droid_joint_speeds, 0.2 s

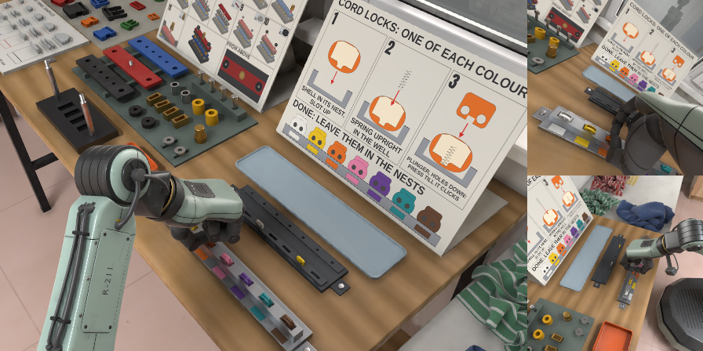R joints -19 11 113 -26 -96 38, 593 96 36, 0 0 -100, 88 -47 0, 0, tips 22 48 129, 29 64 131, 8 54 76, -13 52 68. Torso joints 585. Base. Camera 162 -255 713, 62 36 -70, 49 -87 -1

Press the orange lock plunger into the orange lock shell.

[0.00, 0.00, 0.01, 0.00, 0.00, 0.00, 1.00, 0.000, 0.000, 0.000, 0.000, 0.000, 0.000, 0.000, 0.000, 0.000, 0.000, 0.000, 0.000, 0.000, 0.000, 0.000, 0.00]
